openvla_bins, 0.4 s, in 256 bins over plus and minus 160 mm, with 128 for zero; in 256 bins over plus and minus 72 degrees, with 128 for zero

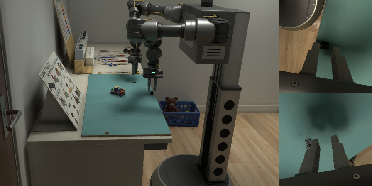R -33 -134 1987, -5 93 36, 42 -31 85, 21. L 73 -26 1774, -4 93 36, -99 2 -16, 22. Base. Camera 668, 4 -93 -36

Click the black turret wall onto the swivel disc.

128 128 128 128 128 128 50 128 140 132 128 128 128 51 128 128 128
